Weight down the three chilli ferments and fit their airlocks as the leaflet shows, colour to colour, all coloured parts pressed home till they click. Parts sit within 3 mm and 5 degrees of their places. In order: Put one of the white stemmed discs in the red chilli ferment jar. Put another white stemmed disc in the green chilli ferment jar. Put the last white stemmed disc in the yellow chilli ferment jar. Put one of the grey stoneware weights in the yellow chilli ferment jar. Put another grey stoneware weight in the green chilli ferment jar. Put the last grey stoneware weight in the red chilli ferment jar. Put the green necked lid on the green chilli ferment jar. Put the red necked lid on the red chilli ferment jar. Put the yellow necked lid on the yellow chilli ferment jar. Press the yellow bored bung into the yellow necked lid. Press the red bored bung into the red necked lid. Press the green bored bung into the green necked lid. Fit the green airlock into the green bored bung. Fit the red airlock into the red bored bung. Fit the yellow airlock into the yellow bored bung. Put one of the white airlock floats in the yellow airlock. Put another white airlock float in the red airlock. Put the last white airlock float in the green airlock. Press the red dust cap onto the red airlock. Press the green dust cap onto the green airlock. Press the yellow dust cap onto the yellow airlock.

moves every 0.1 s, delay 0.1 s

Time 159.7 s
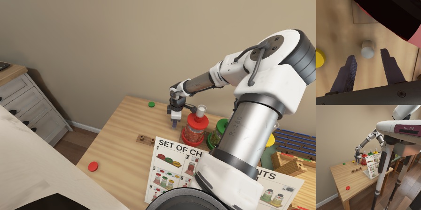C547 R521657361500600500487500401040e554534307

R502511500e510513501
R501509500500501500479e508511501
R500505500e504506501
R500502500500500500500e501502500
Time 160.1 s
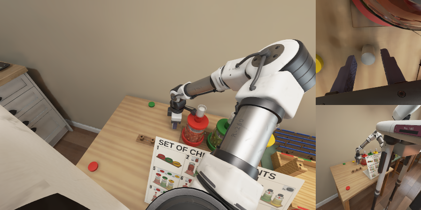C547 R522661361500600500487500401040e557538307

hold
hold
hold
R500498500
